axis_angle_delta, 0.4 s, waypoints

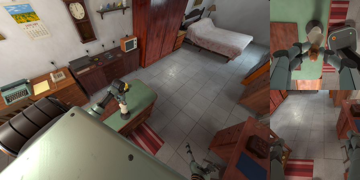R 329 -298 304, 85 -18 -50, -23 -97 -3, 126, tips 0 -75 146, 12 74 147, -12 74 147. L 407 316 279, 0 0 -100, -34 -94 0, 13, tips 0 15 145, 12 -15 146, -12 -15 146. Base. Head 30 52. Camera 116 13 967, 53 32 -78, 50 -87 -1

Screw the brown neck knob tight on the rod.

right position: 0.0 0.0 0.0
left position: -0.2 0.1 0.0; rotation: 0.00 0.00 -1.00 50.6; gripper: 0.0; thumb: 0.0 -0.6 -0.2; index: 0.0 0.6 -0.2; middle: 0.0 0.5 -0.2
base: 0.0 0.0 0.0
